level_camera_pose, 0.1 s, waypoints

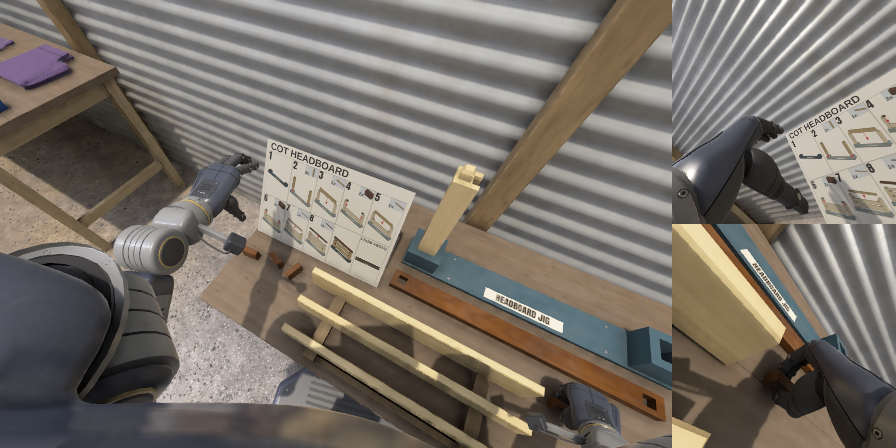R 510 726 -11, 25 96 -9, 49 -5 87, 14, tips 15 30 124, 24 59 126, 7 59 125, -10 43 56, -22 42 51. L -193 445 381, 14 83 55, -21 56 -80, 96, tips 15 12 123, 21 -106 124, 4 -106 125, -13 -107 122, -28 -104 102. Base. Camera 1448, 0 83 55, 100 0 0
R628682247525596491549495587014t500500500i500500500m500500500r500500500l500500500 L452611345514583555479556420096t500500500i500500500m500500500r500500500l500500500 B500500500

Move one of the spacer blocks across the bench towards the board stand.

R628682247525596490549496587021t501496500i500505500m502505500l501499500 L452611345514583555480556420096 B499500500
